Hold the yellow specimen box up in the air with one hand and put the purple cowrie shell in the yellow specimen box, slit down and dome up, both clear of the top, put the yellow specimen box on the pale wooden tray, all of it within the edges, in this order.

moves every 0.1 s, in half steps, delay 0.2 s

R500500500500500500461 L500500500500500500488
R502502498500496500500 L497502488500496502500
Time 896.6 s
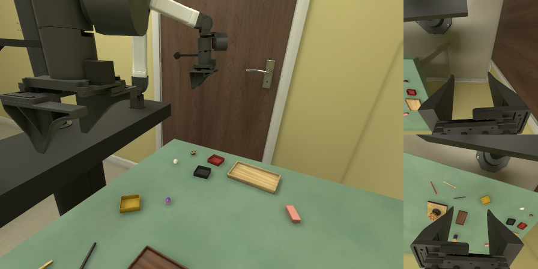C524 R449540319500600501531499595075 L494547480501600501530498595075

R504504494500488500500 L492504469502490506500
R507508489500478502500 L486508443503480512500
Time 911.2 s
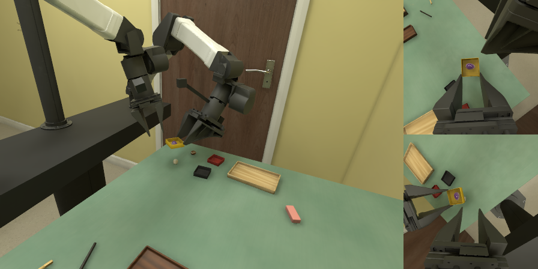C524 R468561375528596493406526480045 L493566376455584469440497580039

R474498474 L605522489502454496500
L606522493502454496500
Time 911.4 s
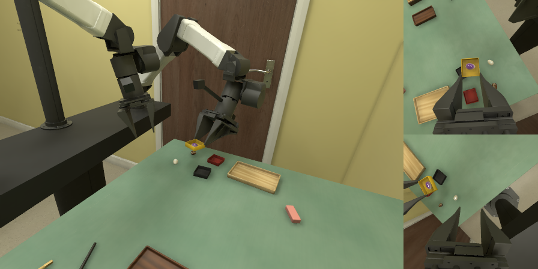C524 R463561371525597493405523480045 L505566375464585462428500569039

L608522496502452494500
L606520497502452494500
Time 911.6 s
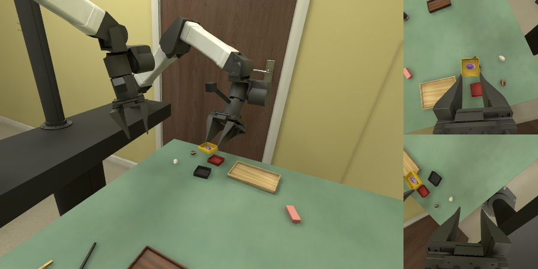C524 R460561368524597493405522479045 L513568374470586458419501559039

L600520495500454494500
L588522494500460494500
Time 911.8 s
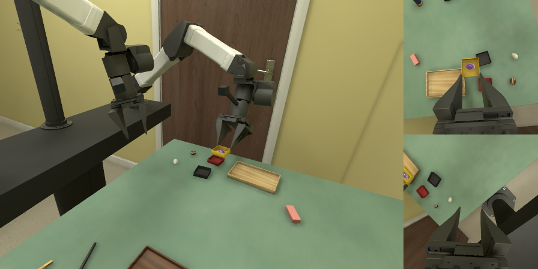C524 R460560368523597493405522479045 L522570374477586455412502547039

L564530495500470496500
L544534497500482498500
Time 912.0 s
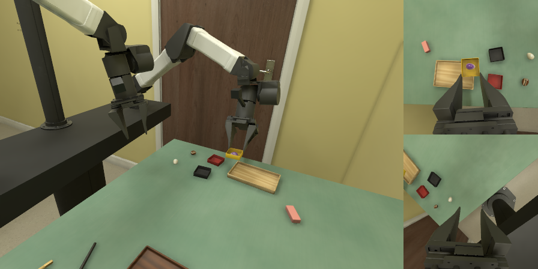C524 R460561368523597493405522479045 L531571373485587452406503535039

L524526498500490500500
L514516501
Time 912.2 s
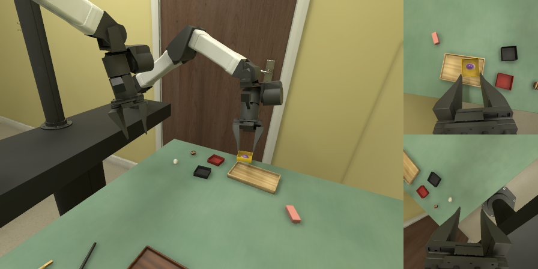C524 R460561368523597493405522479045 L537573373491587451403504525039

L508506501
hold
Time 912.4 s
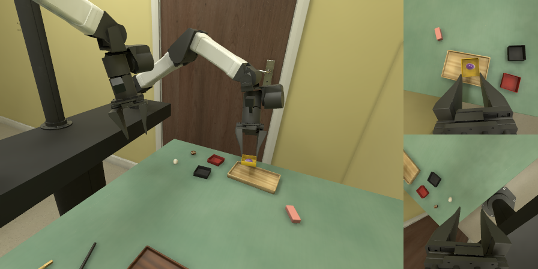C524 R460561368523597493405522479045 L539576372492587451403504522039

L506508502
L504516502
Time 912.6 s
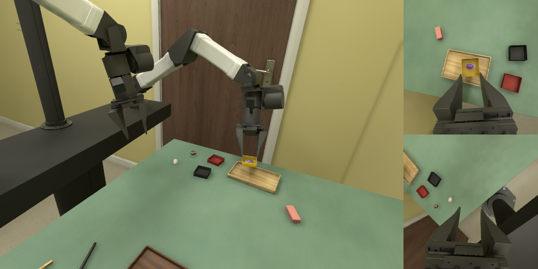C524 R460561368523597493405522479045 L539576372493587451402504522039

L504524500502498500500
L502538498504498502500
